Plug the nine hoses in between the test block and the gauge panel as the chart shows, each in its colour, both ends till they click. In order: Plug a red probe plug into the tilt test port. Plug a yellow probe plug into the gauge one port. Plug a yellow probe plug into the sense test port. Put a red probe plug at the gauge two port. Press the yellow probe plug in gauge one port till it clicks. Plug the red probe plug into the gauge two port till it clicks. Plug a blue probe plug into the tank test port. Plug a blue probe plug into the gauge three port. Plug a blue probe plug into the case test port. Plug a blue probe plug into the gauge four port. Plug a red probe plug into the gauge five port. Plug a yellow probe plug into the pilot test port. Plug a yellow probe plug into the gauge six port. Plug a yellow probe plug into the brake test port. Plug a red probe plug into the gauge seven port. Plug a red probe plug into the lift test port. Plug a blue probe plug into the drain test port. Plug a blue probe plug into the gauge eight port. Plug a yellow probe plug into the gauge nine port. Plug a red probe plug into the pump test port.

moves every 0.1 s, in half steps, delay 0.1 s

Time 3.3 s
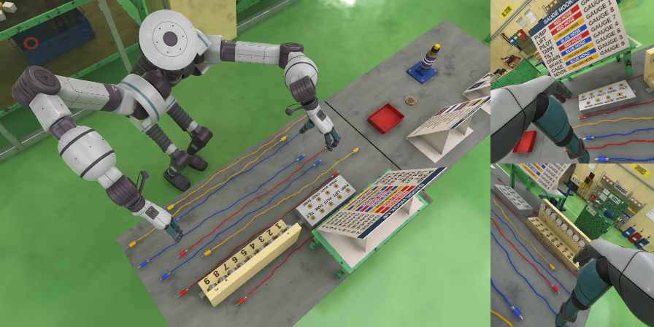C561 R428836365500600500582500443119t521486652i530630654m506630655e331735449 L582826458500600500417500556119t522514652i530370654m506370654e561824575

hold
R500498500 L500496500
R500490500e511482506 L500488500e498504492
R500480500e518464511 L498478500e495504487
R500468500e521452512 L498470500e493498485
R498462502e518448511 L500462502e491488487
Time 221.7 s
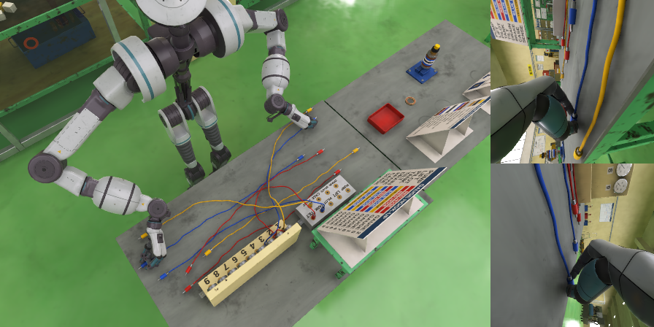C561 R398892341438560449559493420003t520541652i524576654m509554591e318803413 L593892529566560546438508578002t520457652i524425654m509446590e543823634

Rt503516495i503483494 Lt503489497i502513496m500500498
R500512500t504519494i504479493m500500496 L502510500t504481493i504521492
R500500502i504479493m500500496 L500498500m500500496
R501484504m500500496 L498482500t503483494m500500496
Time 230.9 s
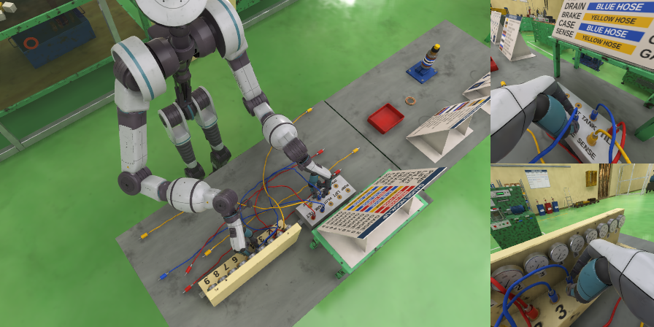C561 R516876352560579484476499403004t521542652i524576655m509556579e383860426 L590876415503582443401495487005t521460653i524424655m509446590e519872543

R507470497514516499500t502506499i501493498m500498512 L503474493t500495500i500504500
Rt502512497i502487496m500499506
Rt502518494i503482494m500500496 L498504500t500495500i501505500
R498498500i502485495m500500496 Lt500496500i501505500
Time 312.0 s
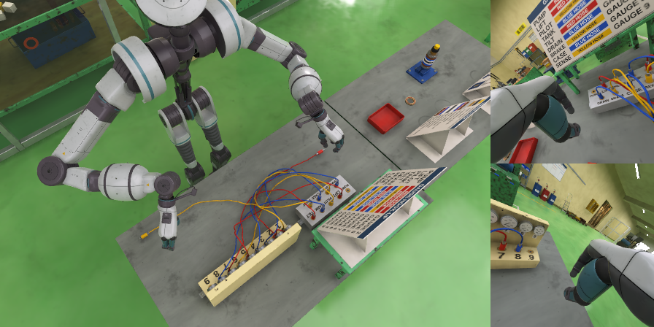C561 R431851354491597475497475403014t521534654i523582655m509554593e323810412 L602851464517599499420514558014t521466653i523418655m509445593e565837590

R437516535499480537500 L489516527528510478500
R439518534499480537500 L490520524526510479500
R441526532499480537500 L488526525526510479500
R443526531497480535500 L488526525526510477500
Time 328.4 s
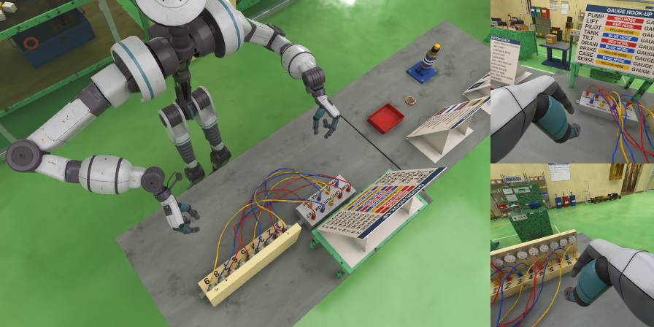C561 R455848372558581502500503400014t522534653i523582655m509555592e311782410 L593848480477580445407498536014t521466653i523418655m509446593e540837623

hold
hold
hold
hold
R500500500
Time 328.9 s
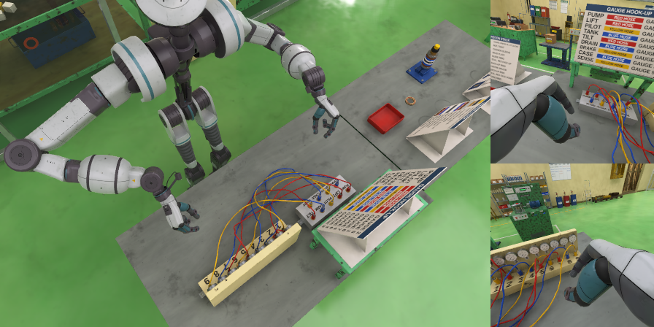C561 R455848372559581503501503400014t522534653i523582655m509555592e311779410 L593848480476580445407497536014t521466653i523418655m509446593e540837623

R502498498 L500500498
hold
hold
hold
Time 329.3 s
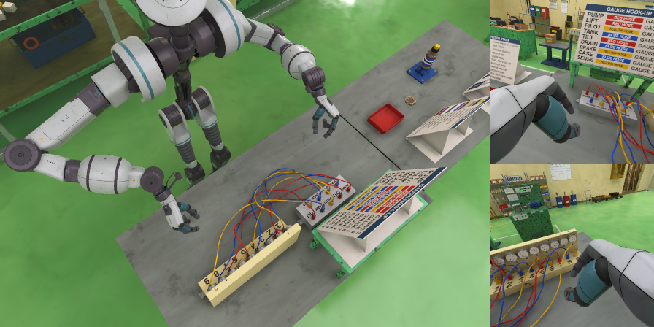C561 R455847372559581503501503400014t522534653i523582655m509555592e311780410 L593848480476580445407497536014t521466653i523418655m509446593e540837623

hold
hold
hold
hold
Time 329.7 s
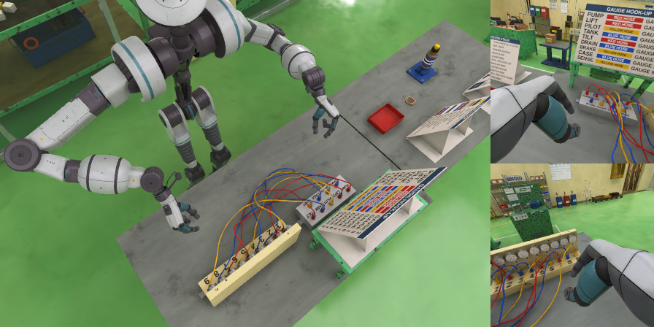C561 R455847372559581503501503400014t522534653i523582655m509555592e311780410 L593848480476580445407497536014t521466653i523418655m509446593e540837623

hold
hold
hold
hold
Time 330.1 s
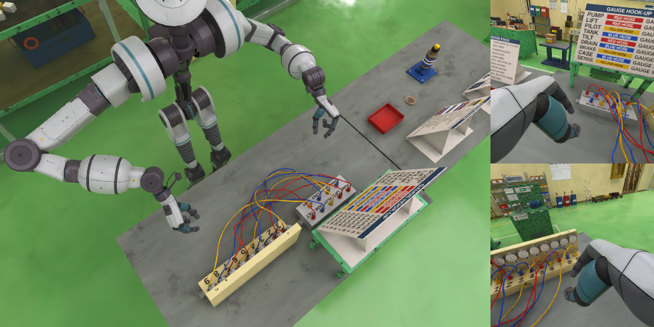C561 R455847372559581503501503400014t522534653i523582655m509555592e311780410 L593848480476580445407497536014t521466653i523418655m509446593e540837623

done
